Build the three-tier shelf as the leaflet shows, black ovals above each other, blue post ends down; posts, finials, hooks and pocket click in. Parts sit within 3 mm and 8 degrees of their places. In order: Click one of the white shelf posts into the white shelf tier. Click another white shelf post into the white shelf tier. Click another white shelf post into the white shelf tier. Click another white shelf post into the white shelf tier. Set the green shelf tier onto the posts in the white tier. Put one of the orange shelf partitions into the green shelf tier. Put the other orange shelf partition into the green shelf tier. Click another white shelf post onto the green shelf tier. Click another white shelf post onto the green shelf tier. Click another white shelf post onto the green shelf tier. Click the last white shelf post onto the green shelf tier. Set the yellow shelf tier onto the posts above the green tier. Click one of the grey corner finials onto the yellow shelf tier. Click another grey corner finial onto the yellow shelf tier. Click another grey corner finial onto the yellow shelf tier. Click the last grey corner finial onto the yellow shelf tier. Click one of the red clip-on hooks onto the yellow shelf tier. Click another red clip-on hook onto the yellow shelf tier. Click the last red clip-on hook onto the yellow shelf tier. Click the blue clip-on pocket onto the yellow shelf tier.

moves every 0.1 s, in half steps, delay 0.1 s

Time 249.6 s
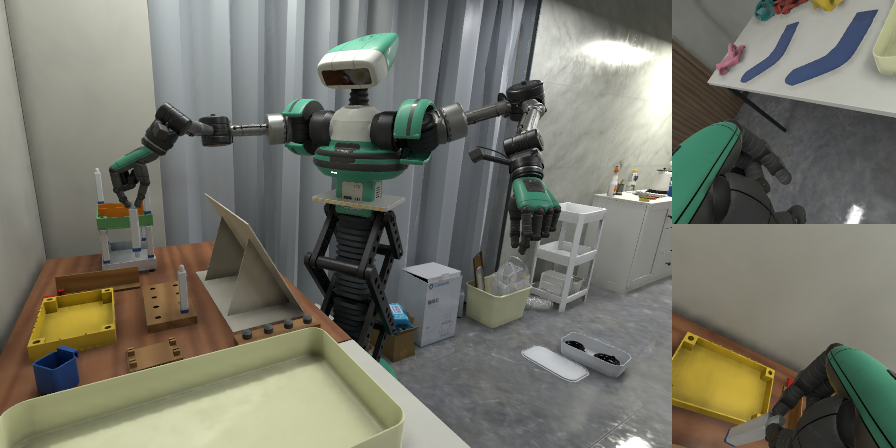C515 R376547468501600500404501470001t515534624i516555625m506545563r489543556l478542551e399506561 L592553426500600500510500599011t515472624i516435625m506457574r490459566l479461560e631476521

R431454580500522500500
R434458584502524499500
R434464588502526499500
R435466590500526500500
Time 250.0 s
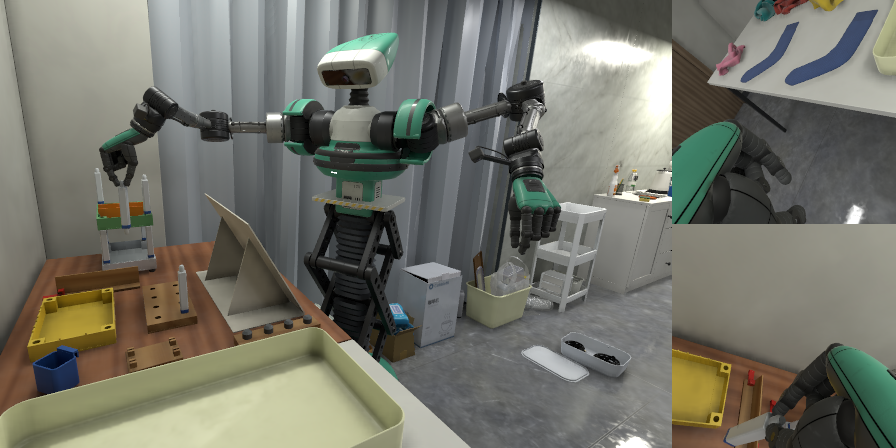C515 R363538484501600500401501485001t515534624i516555625m506545563r489543556l478542551e396503572 L592553426500600500510500599011t515472624i516435625m506457574r490459566l479461560e631476521

R437472593500526500500
R440474596500528500500
R444478599500528500500
R446478599502530499500
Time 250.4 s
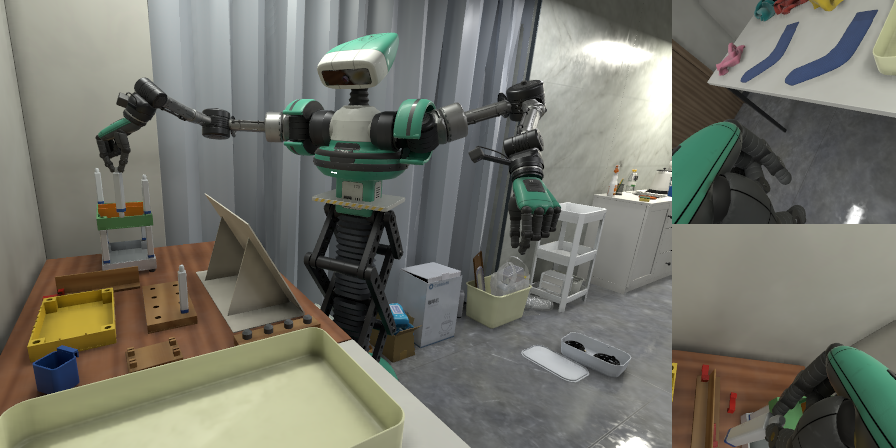C515 R351532500501600500400501501001t515534624i516555625m506545563r489543556l478542551e394501584 L592553426500600500510500599011t515472624i516435625m506457574r490459566l479461560e631476521

R448482601503532501500
R451484603501532502500
R454488606500532500500
R456490607500534500500
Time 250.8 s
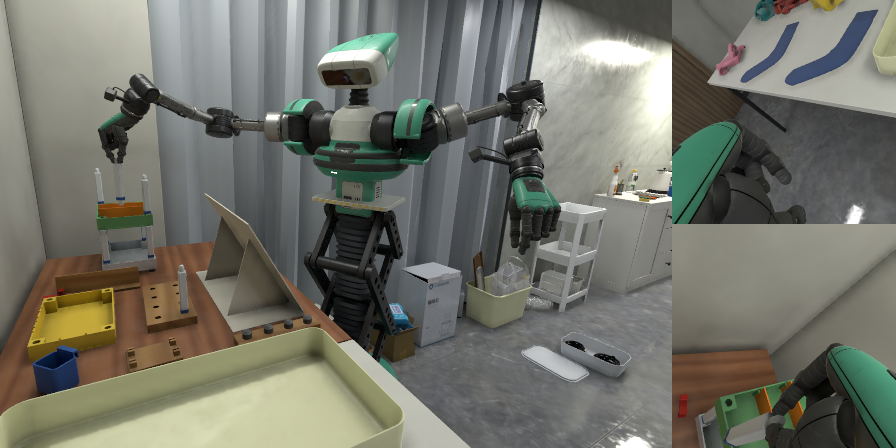C515 R339528523501600500403501525001t515534624i516555625m506545563r489543556l478542551e394500594 L592553426500600500510500599011t515472624i516435625m506457574r490459566l479461560e631476521

R459494607500536500500
R465496608503538501500
R469500611502538499500
R471504611500538500500
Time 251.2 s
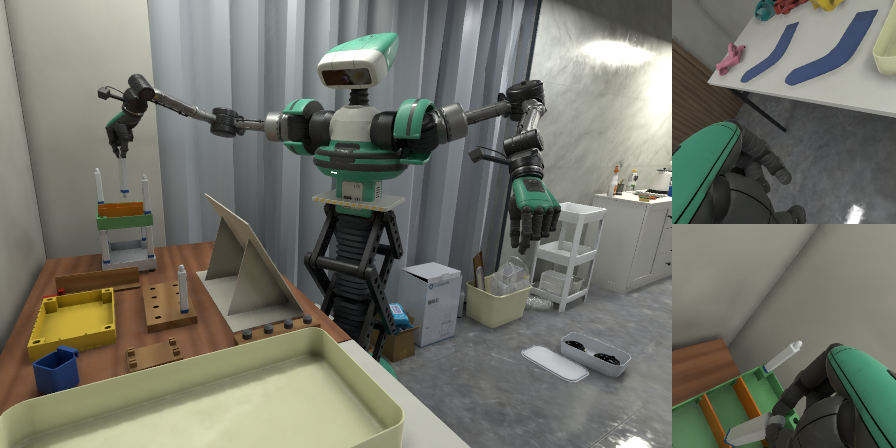C515 R330526545500600499413501548001t515534624i516555625m506545563r489543556l478542551e395499604 L592553426500600500510500599011t515472624i516435625m506457574r490459566l479461560e631476521

R476508611500538500500
R481514607501540502500
R485522599502538499500
R489530590502536499500t503514495r500501500
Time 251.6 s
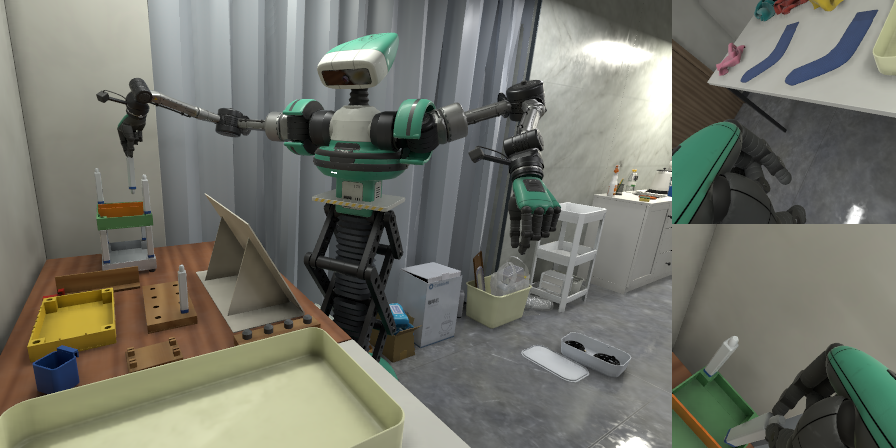C515 R325528567500600499429501570001t515534624i516555625m506545563r489543556l478542551e398499613 L592553426500600500510500599011t515472624i516435625m506457574r490459566l479461560e631476521

R493534565502530499500
R498532540501522502500
R500520514501512502500
R501508504
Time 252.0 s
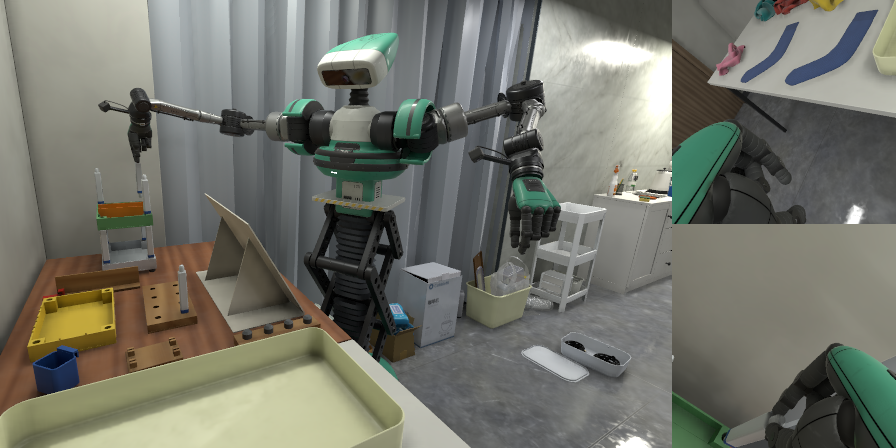C515 R323534581500600500445501584001t515534624i516555625m506545563r490543556l478542551e399499617 L592553426500600500510500599011t515472624i516435625m506457574r490459566l479461560e631476521

hold
hold
R499502498503504498500
R495508496505506497500
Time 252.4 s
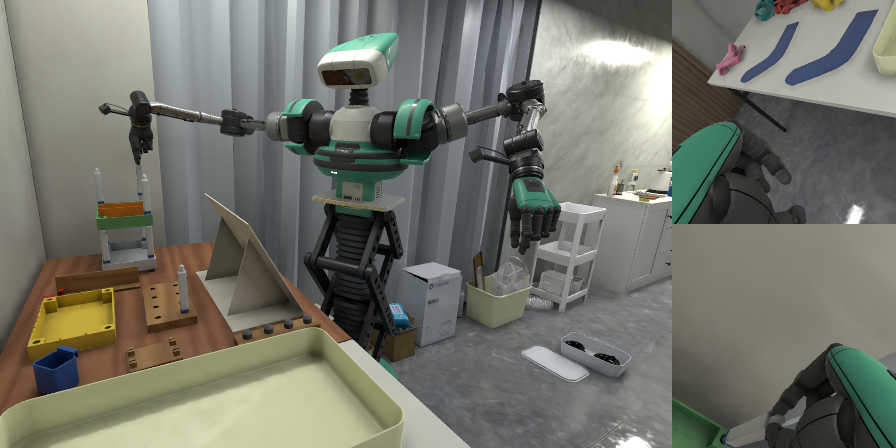C515 R323536581500600500447500585001t515534624i516555625m506545563r490543556l478542551e400499617 L592553426500600500510500599011t515472624i516435625m506457574r490459566l479461560e631476521

R495512496
R498516497503502501500
R500516500
R501514502
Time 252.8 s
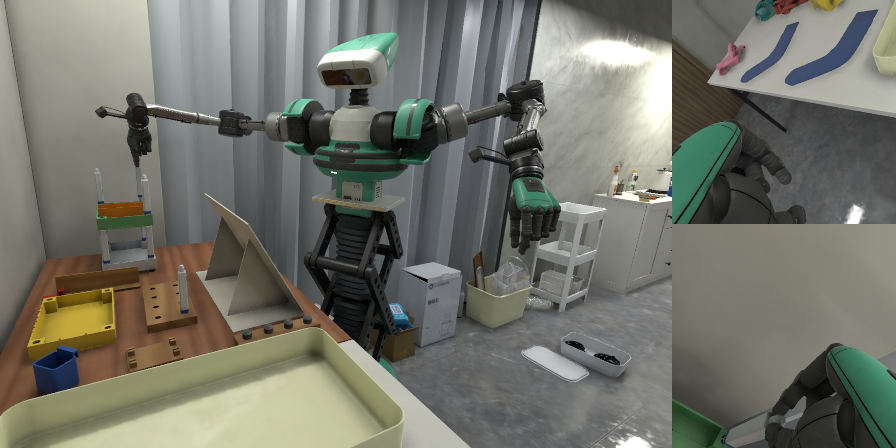C515 R323538581501600502450498586001t515534624i516555625m506545563r490543556l478542551e398500615 L592553426500600500510500599011t515472624i516435625m506457574r490459566l479461560e631476521

R501508502
hold
hold
hold
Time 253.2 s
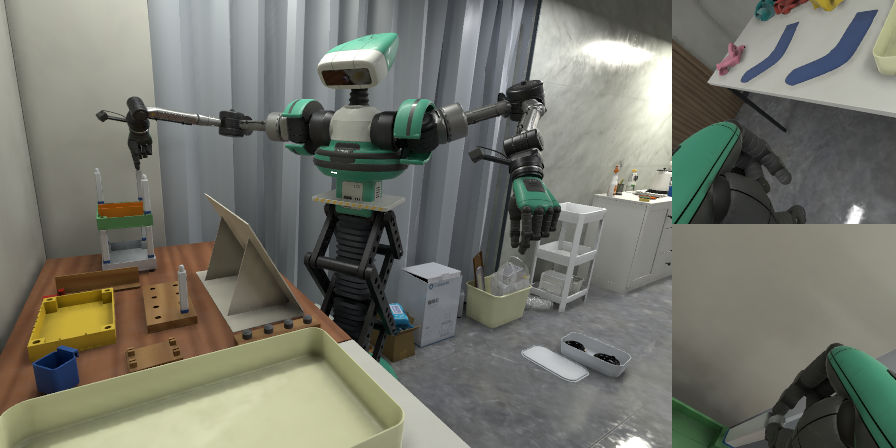C515 R323540581501600503450498586001t515534624i516555625m506545563r490543556l478542551e399500615 L592553426500600500510500599011t515472624i516435625m506457574r490459566l479461560e631476521

R500510500
R500520500
R500526500
R501528502
hold
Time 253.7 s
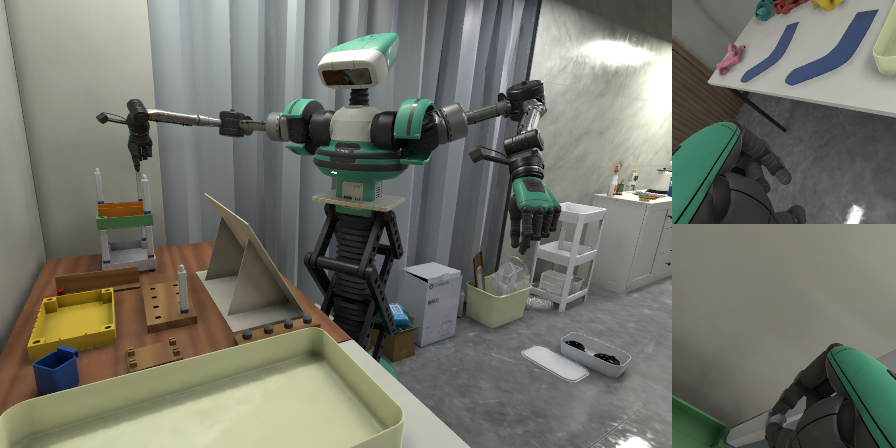C515 R323542581500600503450498586000t515535624i516555625m506545563r490543556l478542551e399500615 L592553426500600500510500599011t515472624i516435625m506457574r490459566l479461560e631476521

R497524499t501512497i503486495
hold
hold
hold
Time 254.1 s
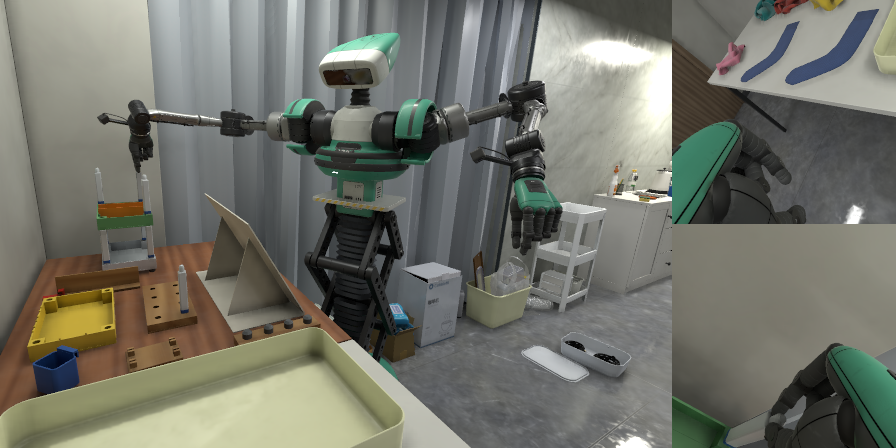C515 R323542581500600503450498587001t516534624i517555625m506545563r490543556l478542551e399500615 L593553426500600500510500599011t515472624i516435625m506457574r490459566l479461560e631476521

R498514497
R496504498
R496496498
R499490498
R501490497
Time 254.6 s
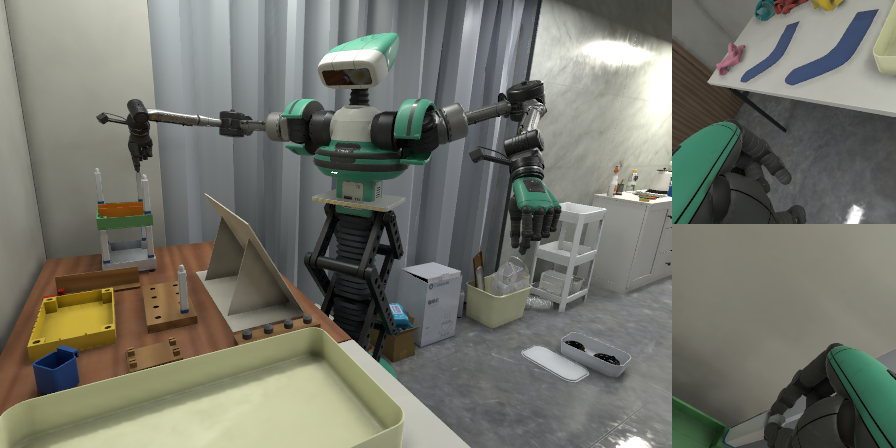C515 R323542581501600503450498587001t516534624i518555625m506545563r490543556l478542551e399500615 L592553426500600500510500599011t515472624i516435625m506457574r490459566l479461560e631476521

hold
hold
hold
hold
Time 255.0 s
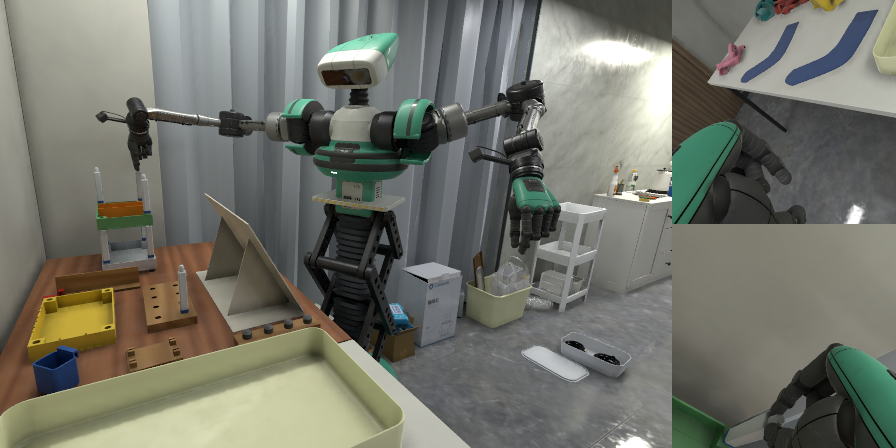C515 R323541581501600503450498586001t516534624i518555626m506545563r490543556l478542551e399500615 L592553426500600500510500599011t515472624i516435625m506457574r490459566l479461560e631476521

R500504500t502524490i503476488m500500501r500499501l501499501
R500508500i502477489
R501508502t501508498i501492497r500501500l500500501
Rt501498500i501501500m500500499r500501499l500501499
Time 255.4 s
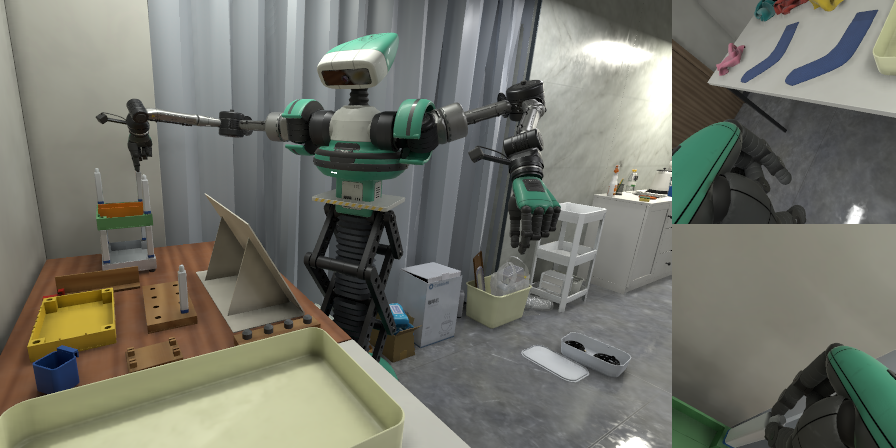C515 R323542581501600503450498586000t516535624i517555625m506545564r490542557l478541552e399500615 L592553426500600500510500599011t515472624i516435625m506457574r490459566l479461560e631476521

Rt500497500i500502500m500500499
Rt500497500i500502500
Rt500497500i500502500
Rt500495500i500507500m500500502r500499501l500499501
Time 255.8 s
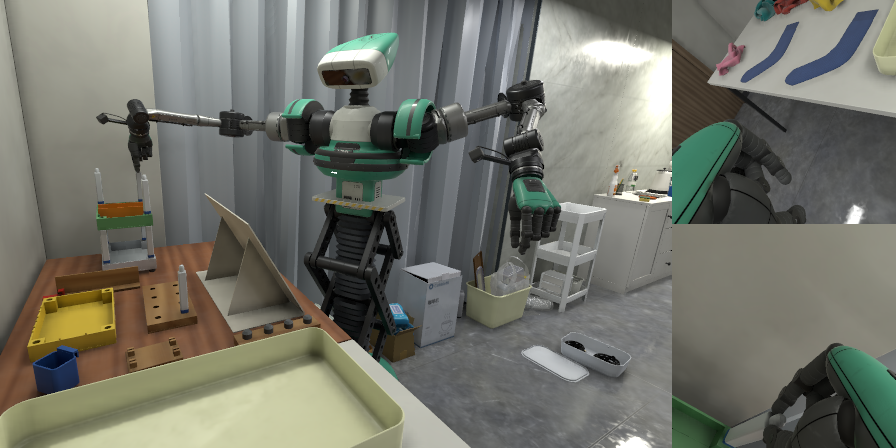C515 R323542581501600503450498586004t516532624i518557626m507545563r490543556l478542551e399500615 L592553426500600500510500599011t515472624i516435625m506457574r490459566l479461560e631476521

Rt499491500i498514499m500499506r500500503l501498503
Rt499494500m500498507r500498506l501498506
Ri498506500m500499507r500499504l500499503
Rm500500506r500498506l501498503
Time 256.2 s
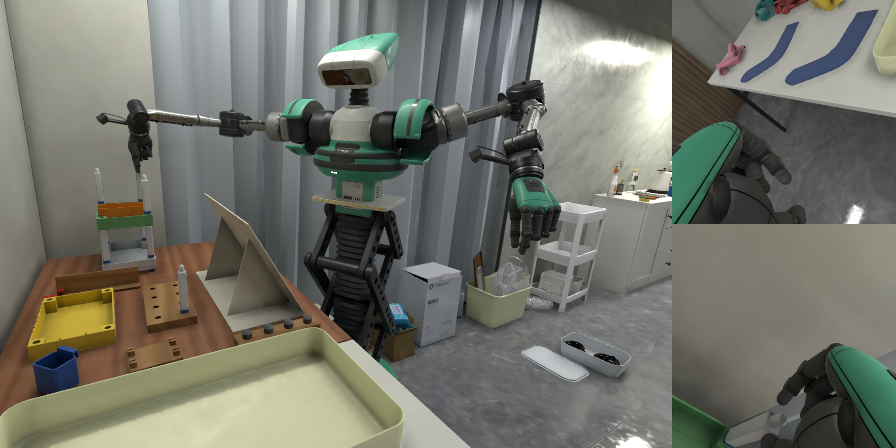C515 R323542581501600503450498586017t515524624i516570625m507543569r490542560l478540555e399500615 L592553426500600500510500599011t515472624i516435625m506457574r490459566l479461560e631476521

Rl501498503
Rr500499503
Rr500500502
Rl500501501
hold
R500486500l500501501
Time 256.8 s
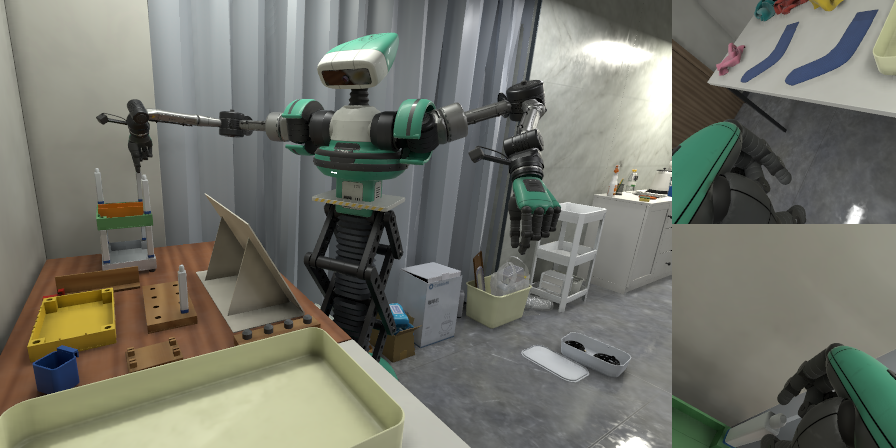C515 R323542581501600503450498586018t515524624i516570625m507544574r490540565l479538558e399500615 L592553426500600500510500599011t515472624i516435625m506457574r490459566l479461560e631476521

R500464500
R498456489500496500500
R492470474500488500500
R486494451500478500500
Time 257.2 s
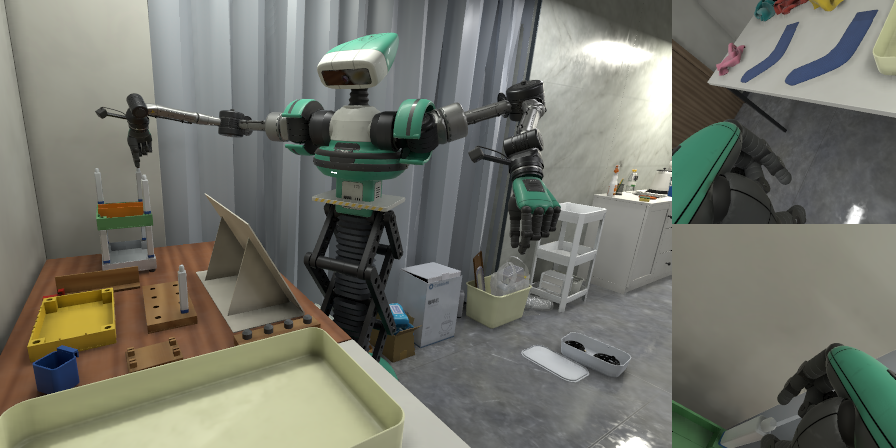C515 R323537581501600503449498586018t515524624i516570625m507544574r490540566l479539559e398500614 L592553426500600500510500599011t515472624i516435625m506457574r490459566l479461560e631476521

R482520430500470500500
R482538413500464500500
R485548404498462501500
R492548399498460501500
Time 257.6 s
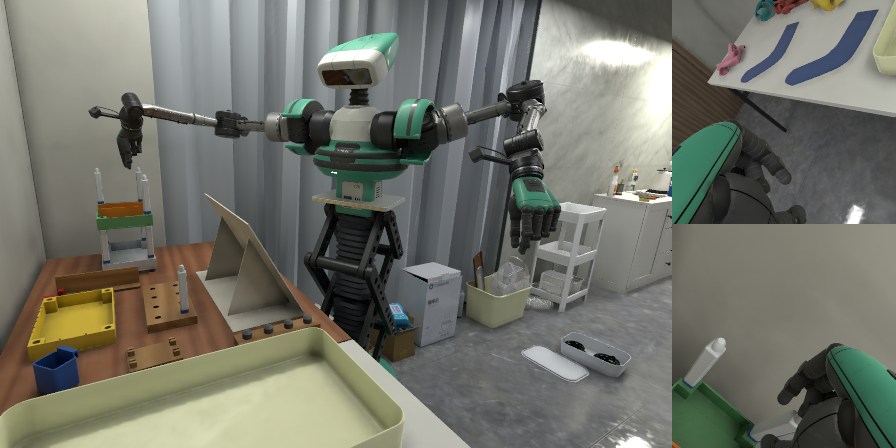C515 R320539568501600503434499575018t515524624i516570625m507544574r490540566l479539559e396501608 L592553426500600500510500599011t515472624i516435625m506457574r490459566l479461560e631476521

R499548399498460501500
R505548397498460501500
R511548396498462501500e494510458
R519544396498464501500e494510456
